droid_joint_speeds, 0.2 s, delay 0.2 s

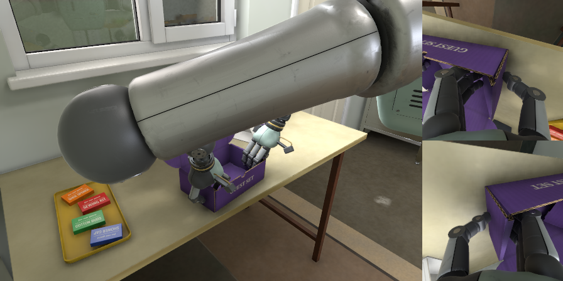R joints 77 37 -114 112 -38 -27 65, 464 -64 33, 25 31 -92, 1 95 32, 5, tips 0 -11 143, 23 12 143, 0 12 144, -23 11 145. L joints 65 54 -95 112 -46 -19 41, 470 154 44, 20 -34 -92, 12 94 -32, 34, tips 0 27 144, 23 -29 146, 0 -25 146, -23 -24 146. Torso joints 766. Base. Camera 35 621 544, 59 -66 -46, -75 -66 -2

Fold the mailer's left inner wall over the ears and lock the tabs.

[0.00, 0.00, 0.00, 0.00, 0.00, 0.00, 0.00, 1.00, 0.000, 0.000, 0.000, 0.000, 0.000, 0.000, 0.000, 0.000, 0.000, 0.000, 0.000, 0.000, 0.00, 0.00, 0.00, 0.00, 0.00, 0.00, 0.00, 0.89, 0.000, -0.012, -0.001, 0.000, 0.008, -0.001, 0.000, 0.015, 0.001, 0.000, 0.005, -0.001, 0.000, 0.000, 0.000, 0.00]
